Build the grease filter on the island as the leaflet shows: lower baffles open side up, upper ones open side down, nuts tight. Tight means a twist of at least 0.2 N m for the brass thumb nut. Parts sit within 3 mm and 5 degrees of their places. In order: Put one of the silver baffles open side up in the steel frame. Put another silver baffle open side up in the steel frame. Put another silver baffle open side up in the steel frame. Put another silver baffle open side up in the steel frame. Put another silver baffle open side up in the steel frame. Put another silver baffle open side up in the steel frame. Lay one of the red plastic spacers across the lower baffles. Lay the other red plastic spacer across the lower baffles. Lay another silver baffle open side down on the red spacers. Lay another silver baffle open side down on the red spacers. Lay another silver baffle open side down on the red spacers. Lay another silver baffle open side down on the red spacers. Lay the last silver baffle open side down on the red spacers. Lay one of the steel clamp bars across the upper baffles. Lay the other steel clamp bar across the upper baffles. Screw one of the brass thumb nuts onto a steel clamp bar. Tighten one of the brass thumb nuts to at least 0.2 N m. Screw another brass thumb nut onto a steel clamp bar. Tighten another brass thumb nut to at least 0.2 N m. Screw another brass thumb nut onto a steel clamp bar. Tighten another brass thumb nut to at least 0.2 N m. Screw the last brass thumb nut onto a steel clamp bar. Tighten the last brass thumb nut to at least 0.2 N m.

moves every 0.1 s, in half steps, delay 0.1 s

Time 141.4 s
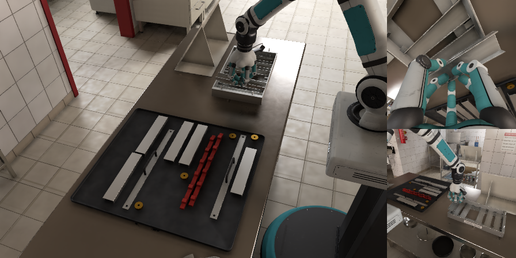C544 R540706540495600501465499406036t500469647i514496640m513519644r487519645l487496640e593576481

R531498600
R530500590
R525504574502500501500
R518512552
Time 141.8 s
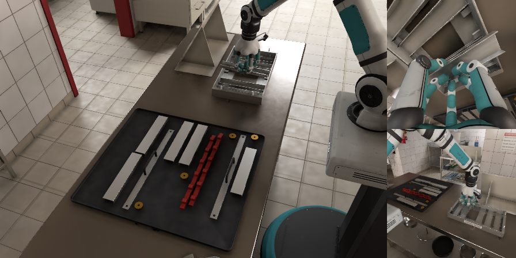C544 R547706564495600502465500406036t500469647i514496640m513519644r487519645l487496640e595584493

R513520532
R508522515
R504518505
R502508501
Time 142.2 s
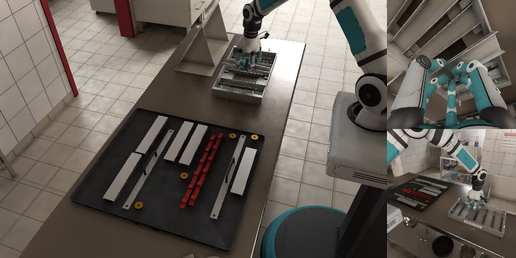C544 R549711570495600502465500406036t500469647i514496640m513519644r487519645l487496640e594588498

hold
R501498498
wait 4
R500498496
hold
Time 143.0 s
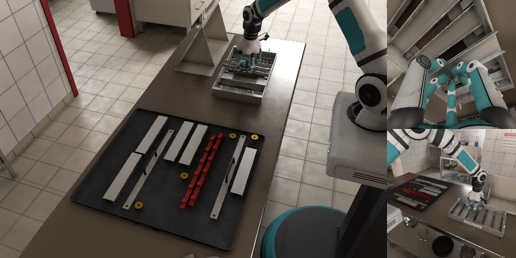C544 R549712570495600502465500406036t500469647i514496640m513519644r487519645l487496640e594589498

R500498496
hold
hold
R498502495506500497500
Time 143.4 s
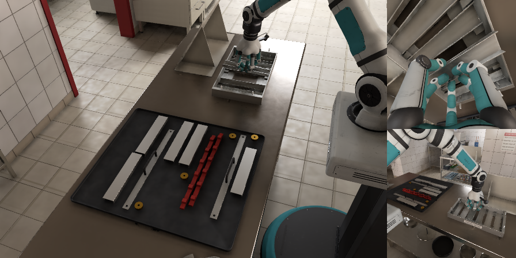C544 R549712570495600502465500406036t500469647i514496640m513519644r487519645l487496640e594589498

R493506492512500495500
R493510492509500496500
R498510495
R506514497
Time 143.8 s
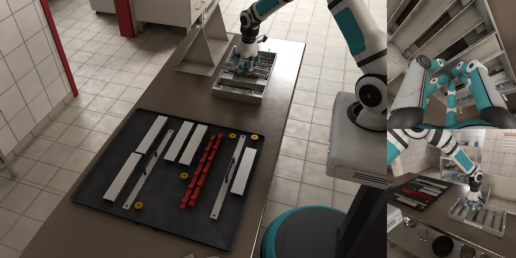C544 R548714569497600508465506406036t500469647i514496640m513519644r487519645l487496640e592588496

R509516496
R506516497
R503516499499500497500
R500516500498500495500
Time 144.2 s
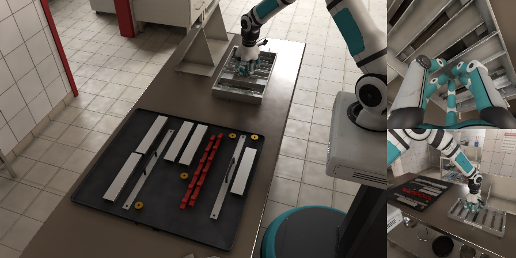C544 R549718569498600508465506406036t500469647i514496640m513519644r486519645l487496640e591590498

R498516499497500492500
R498516499
R498514499499500497500
R501512498
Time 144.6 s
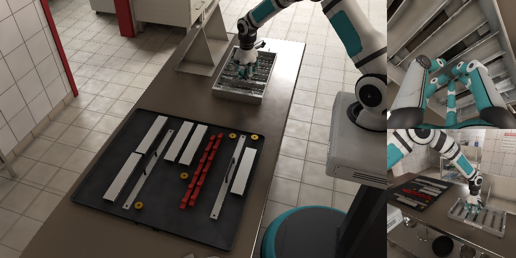C544 R548722569502600506465506406036t500469647i514496640m513519644r486519645l487496640e589593499

R501510498
R501506498
R501502498
R501502498
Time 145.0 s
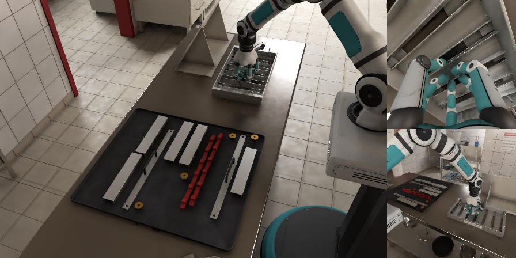C544 R548724569502600506466506406036t500468647i514496640m513519644r486519645l487496640e589595500

hold
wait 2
Rt500509497m501496499r499495499
Rt500501500m500499500r501500500
Rt500499500i501500500m501500500r500501500l499500500
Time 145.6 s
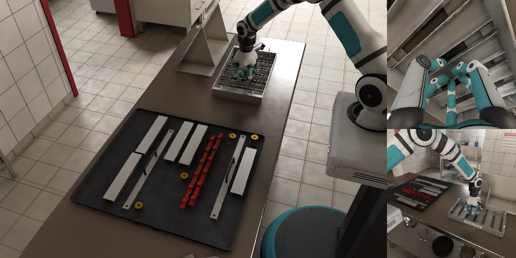C544 R548724569502600506466506406036t500468648i514496640m513519644r486519645l487496640e589595500

R502500496501500498500m501501500r499501500
Rt500500499i502499500l498499500
Rt500500499i502499500m502502500r498502500l498499500
Rr498503500
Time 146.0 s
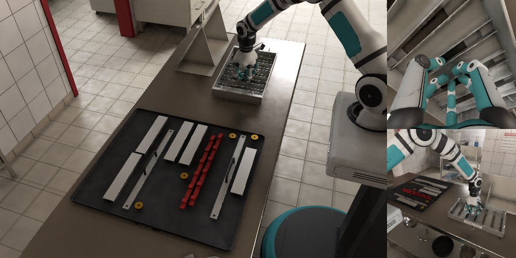C544 R548724569503600506466507406038t500465648i515496640m513519644r486519644l486495640e589595500

Rm503503501r498503501
R501494498r498504501
R501486498m503503501
R501470498m502503501r498504501
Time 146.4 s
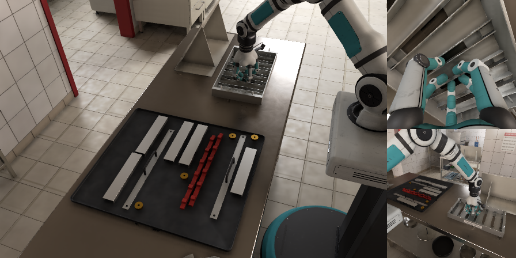C544 R549724569503600506466507406040t500465647i516495640m514520644r485520644l485495640e589595500

R501450498i502499501r499502501l498499501
R501438498t500502500i508497504m501502501r498502501l491497504
R501436498t500503499i511496504m501502501l489497505
R501446498i510497504m502502501r499501501l489497504
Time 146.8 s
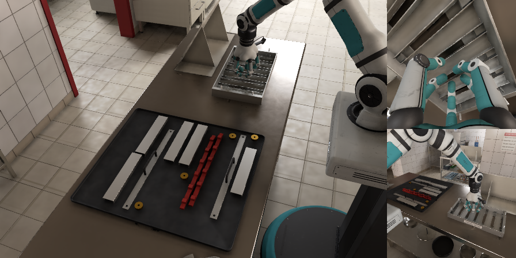C544 R548715569503600506466507406045t500466647i518494642m516523645r484523645l483494641e591590497

R501462498t500502500i507498503r499501501l493498503
R501480498m501501501r499501501l496499502
Rl497499502
Ri501499501
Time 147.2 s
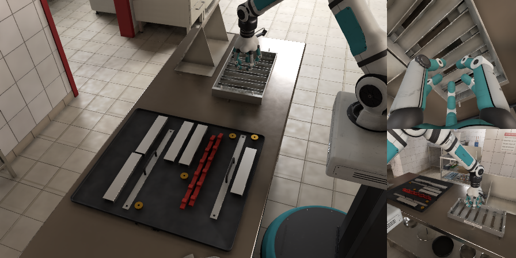C544 R548707569503600506466507406046t500469647i528491646m518525646r482525646l472491646e592586494

R503498499
hold
Ri501500500
Rl499500500
Rt500492503i513496503m505507503r495507503l488496503
Rt500476505i541487504m516522506r484522506l469490505
Rt500457503i565479494m527538503r473538503l433478492
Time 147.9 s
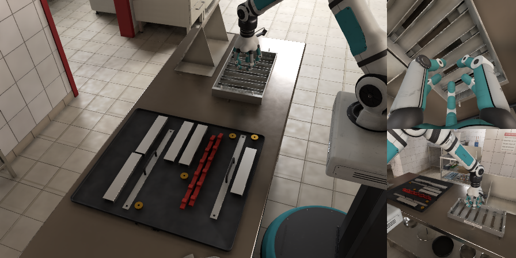C544 R549707569503600506466507406049t500468648i532490647m519526647r481526647l468490647e592586494

Rt500451497i566478482m529540497r471540497l430477481
Ri540487484m521529494r479529494
Rt500481495i518494490m511515495l476492485
Rt500493498i511497491l490497492
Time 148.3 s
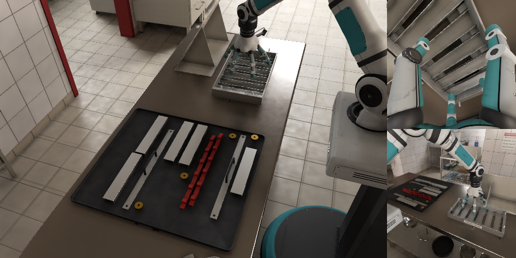C544 R549707569503600506466507406156t500414648i603467637m550570648r450569648l394465635e592586494

Ri509497493
Ri505499495
R499498497t500506500i504499496m499499500r501499500
R498498490500502500500m497496500r503496500
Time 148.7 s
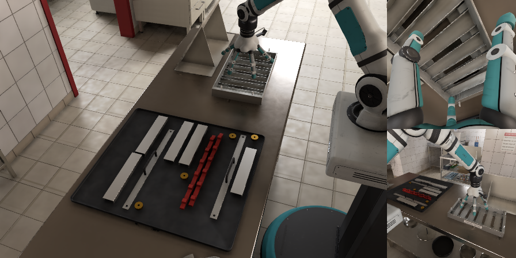C544 R548707569503600506466507406158t500409647i609465633m553573647r447573647l388464630e592587494

R495498479499506502500t500509500m495493500r504495500
R488496462499514502500t500509500m494492500r505493500
R481496445497520501500t500509500m495492500r505493500
R474498428497526501500t500507500m498497500r502496500
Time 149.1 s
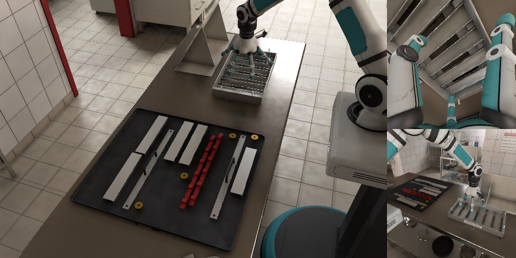C544 R546707563503600505459506409144t500421647i609465633m546564647r453566647l388464629e591584491

R469498412497532501500t500505500m498497500r502497500
R467498404497536501500t500505500m498497500r502497500
R468498402498538504500t500505500m497496500r503496500
R468498402498536504500t500505500
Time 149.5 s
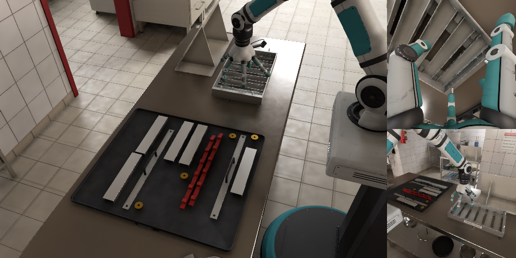C544 R540707547503600503441505420133t500428647i609465633m544561647r455562647l388464629e590580484

R466498401496536503500t500501500m497497500r503496500
R465498403496536503500t500503500
R465498403496536503500t500501500m497496500r503496500
R468498402496536503500t500504500m496494500r504494500
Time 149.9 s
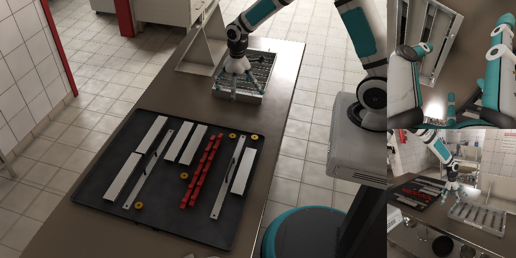C544 R532707523502600501419502441123t500432647i609465633m541557647r458557647l388464629e588575472

R467498404498536504500t500507500i504498496m498496500r503496500
R467498404498536504500t500508500m497495500r503497500
R468498402498538504500t500507500m497496500r503496500
R468500402498538504500t500505500m495494500
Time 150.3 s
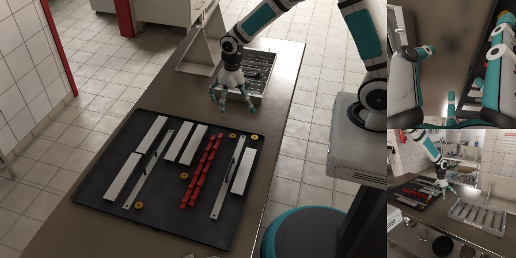C544 R525707505500600500407500462112t500439647i609464632m538552647r462553647l388464629e587573466

R465498403497536505500t500505500m497496500r503495500
R465498403497536505500t500505500m498496500r503496500
R467498404498536504500m497496500r503495500
R470500403498536504500t500505500r503496500
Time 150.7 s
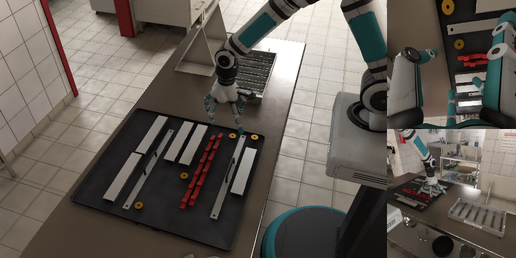C544 R517707483497600500401497490099t500445647i610464632m534547647r465548647l388464629e586571457

R469500405500536504500t500505500m496495500r504495500
R468500406500536504500t500505500
R469502409498534504500t500506500m497495500r504495500
R475510424498530504500t500506500m497495500r503496500
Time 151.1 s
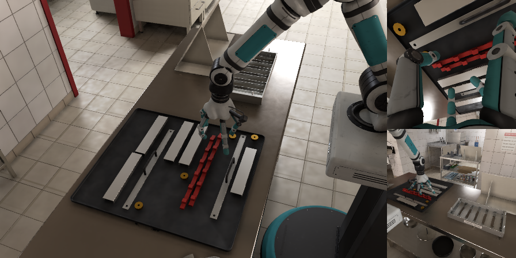C544 R510707462495600502402495517087t500451647i610464632m531542647r469543647l388464629e583571448

R480516440499524502500t500506500m497495500r504495500
R486514459499516502500t500505500m496495500r503496500
R492508476499508502500m496495500r503496500
R500502491499504502500r503495500
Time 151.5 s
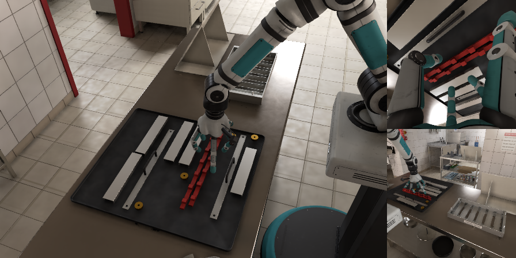C544 R505710448494600503407494535073t500458647i610464632m527536647r473538647l388464629e578573443

Rt500503499m498498499r501498499
Rt500500499i504499497r502497500
R502498501t500502500i503500497m498498500
Rt500505500i502500498m497495500r503496500
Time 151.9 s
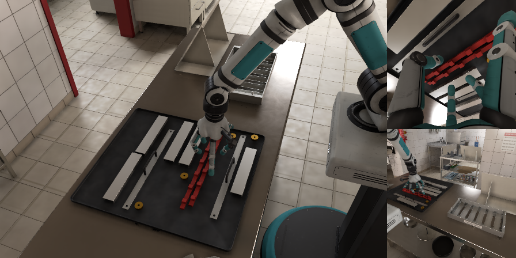C544 R505710447494600503407493536066t500460646i612464630m524533646r475534647l388464629e578573442

Rt500509500m495493500r505494500
Rt500511500m494491500r506492500
Rt500511500m493491500r507491500
Rt500511500m493490500r507490500
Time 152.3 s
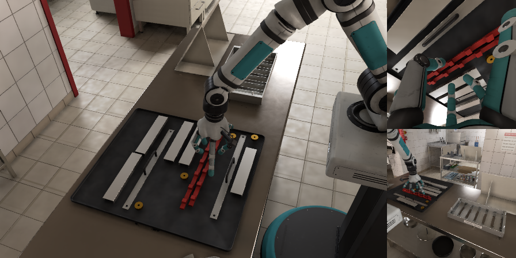C544 R504710447494600503407493536048t500470647i613464629m519526647r480527647l388464629e578573442

Rt500505500m495494500r507490500
Rt500505500m497495500r503495500
Rm498497500r503496500
Rt500504498i499500501m498497498r502498498l501500501
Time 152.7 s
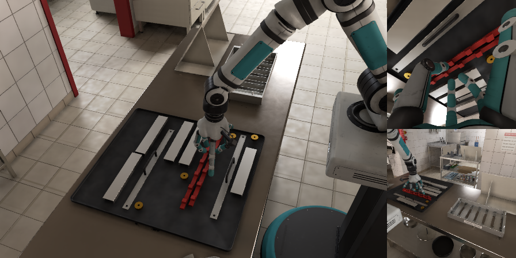C544 R504710447494600503407493536029t500479647i613464629m513518647r487518647l388464629e578573442

Rt500501500i500499500m499498500r501498500l500500499
Rr501499500
Rl499500499
Ri500501500
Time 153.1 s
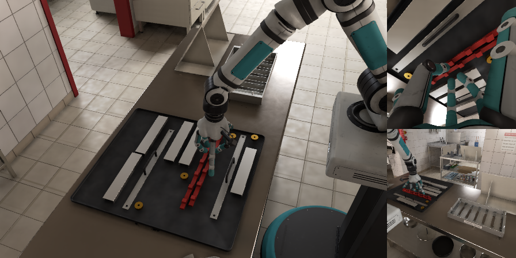C544 R504710447494600503407493536024t500480647i613463629m512516647r488516647l387463629e578573442

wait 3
R504498502
R504498505
hold
hold
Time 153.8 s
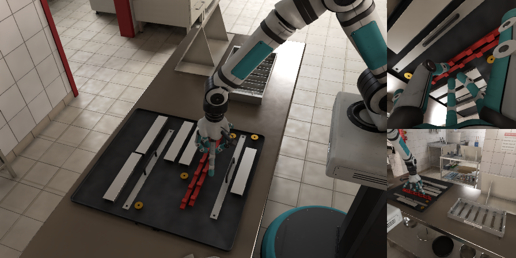C544 R505710447494600503407493536024t500480647i613464629m512516647r488516647l387464629e578573443

hold
R502512501
R504524502
R504530500
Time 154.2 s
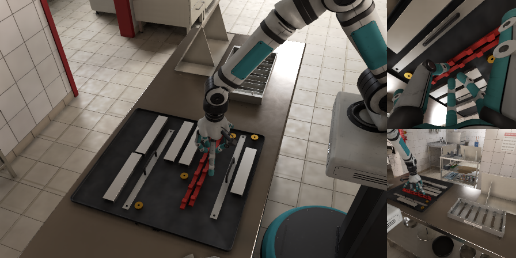C544 R505712447494600503407493536024t500480647i613464629m512516647r488516647l387464629e577575443

R504528500
R504526500
R504522502
R504518502
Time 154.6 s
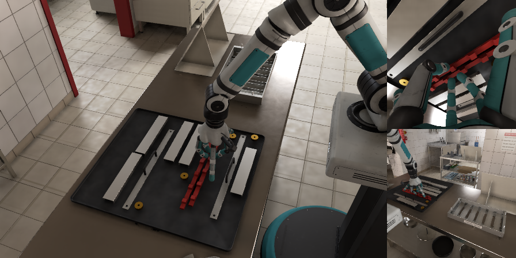C544 R505719447494600503407493536024t500480647i613464629m512516647r488516647l387464629e573577443

R504516502
R502512501
R502506501
R504502500
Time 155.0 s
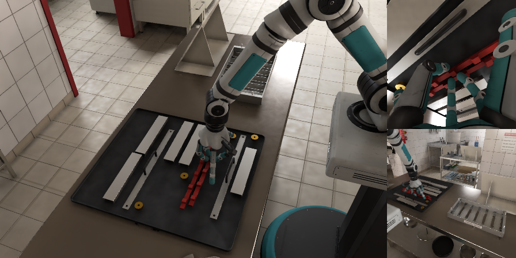C544 R505722447494600503407493536024t500480647i613464629m512516647r488516647l387464629e571579443

R510502498
R516500495
R521498495
R515488497
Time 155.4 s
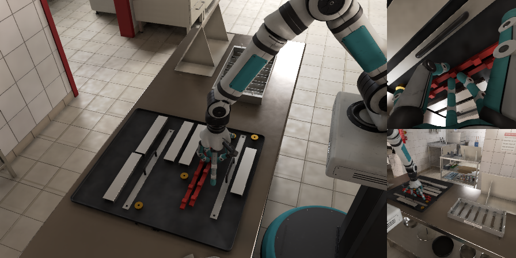C544 R507723447494600503407493536024t500480647i613464629m512516647r488516647l387464629e572578442

R507480499m499500499
R502484501
hold
hold
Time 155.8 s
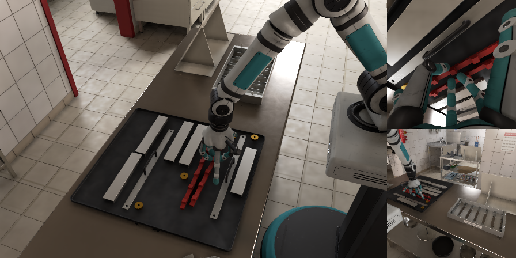C544 R508720446494600503407493536024t500480647i613464629m511516646r488516647l387464629e574576442

hold
R496496503500506500500
R491498504500510500500
R493506505500508500500
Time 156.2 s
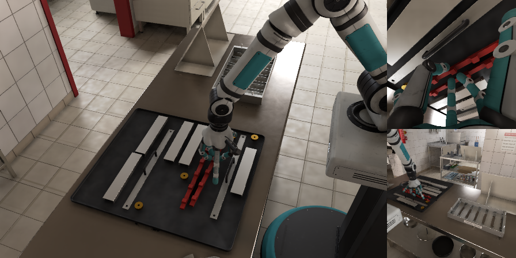C544 R507720446494600503408493539024t500480647i613464629m511516646r488516647l387464629e574577442

R498516504
R502518501
R504516500
R504510502
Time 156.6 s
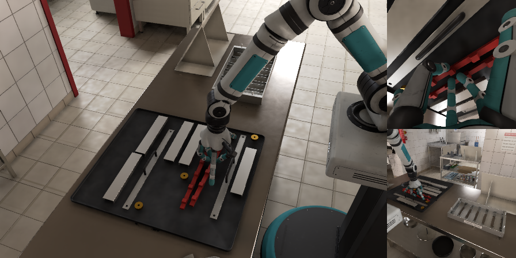C544 R506723447494600503409493541024t500480647i613464629m511516646r488516647l387464629e571579443

R502508501
hold
hold
Rt500501501m500500501r501498500
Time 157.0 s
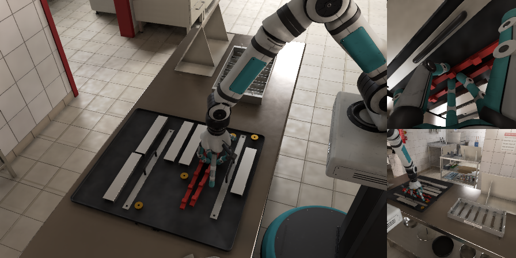C544 R506725447494600503409493541023t500481646i613464629m511516646r488516647l387464629e570580443

Rt500504501m498497501r503496500
Rt500505500
Rt500505500m497495500r503495500
Rt500505500m497495500r503495500
Rt500503498i499500501m498497498r502497498l501500501
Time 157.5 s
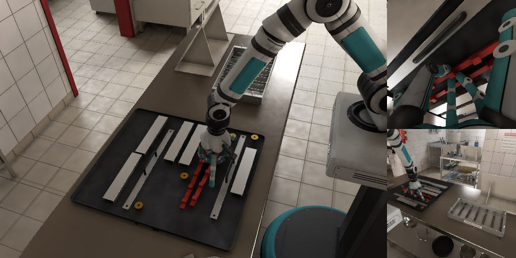C544 R506725447494600503409493541016t500485647i613464629m509513647r491513647l387464629e570580443

Rt500508495i495501504m496494495r505494495l505501504
Rt500511492i494501505m494492493r506491492l506502505
Ri494502505r506491494l506502505
R504498502t500512493i494502505m495492495l506502505
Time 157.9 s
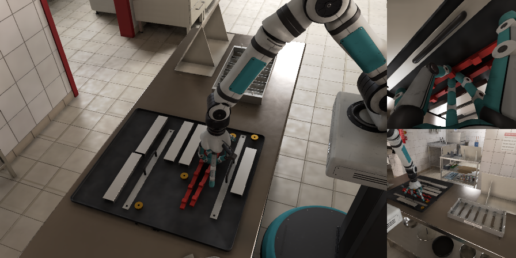C544 R506725447494600503409493541012t500486646i609465633m508512646r492512646l392465633e570580443

Ri494502505l506502505
Ri494502504l506502504
Ri494502504r504491494l506502504
R502496501i494502504l506502504
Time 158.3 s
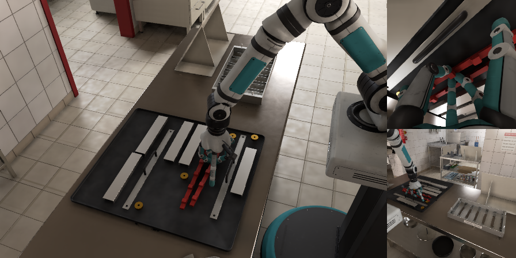C544 R507725447494600503409493541012t500487646i602467638m508512646r493512646l398467638e570580443

R502490501i493502504l507502504
R502478501i493502504m496491495r504491495l507502504
R504460500i493502504l507502504
R504444502i494502503l506502503
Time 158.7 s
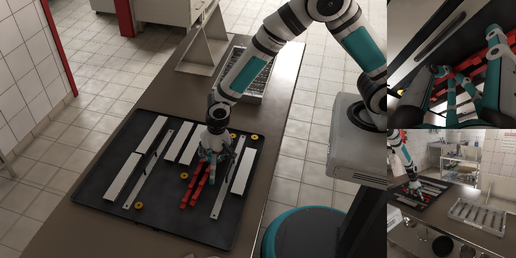C544 R507722447494600503409493541012t500487646i594469643m508512646r492512646l406469643e573577442

R503436506500504500500
R507436513500508500500
R514448525500518500500
R523462539500528500500
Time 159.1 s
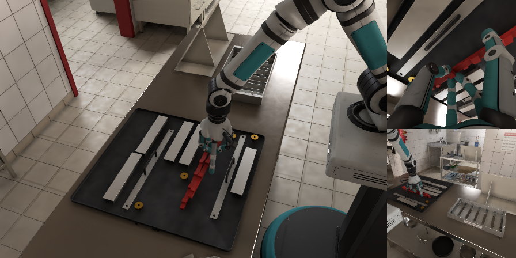C544 R507709449494600503411493545012t500487646i589471645m508512646r492512646l411471645e582571443

R530480554500540500500
R536492569500552500500m497491495r503490495
R542498580500560500500
R546498589500566500500
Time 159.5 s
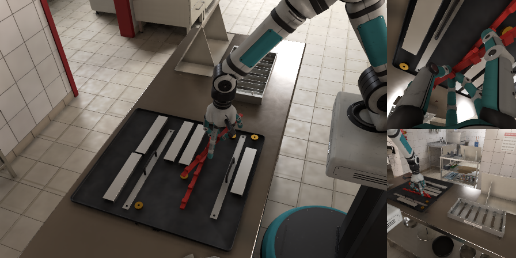C544 R514706461495600505430493571012t500486646i589471645m508511646r492511646l411471645e587569448

R548498593500568500500
R548498593500568500500
R548498590501570498500
R549498591501570498500
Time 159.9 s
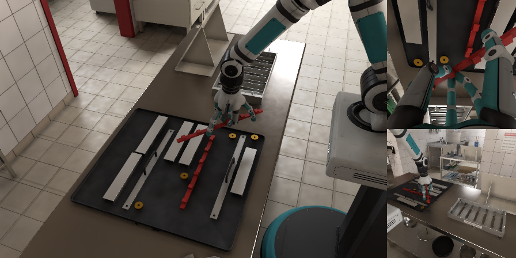C544 R524706481498600506474494596012t500486646i589471645m508511646r492511646l411471645e590568455

R548498593502568501500
R548498593502568501500
R548498590501568498500
R547498592501568498500t500513492m498491495r502491495
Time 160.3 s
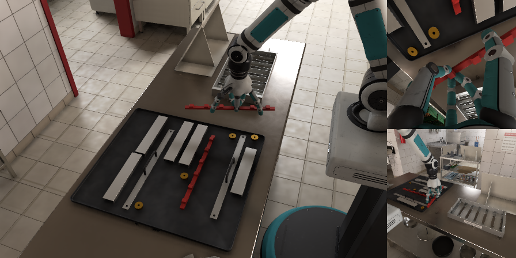C544 R534706501502600506526494596012t500486646i589471645m508511646r492511646l411471645e593569462

R547498592503568499500
R548498593502570501500
R549498591500570500500
R547498592501568498500
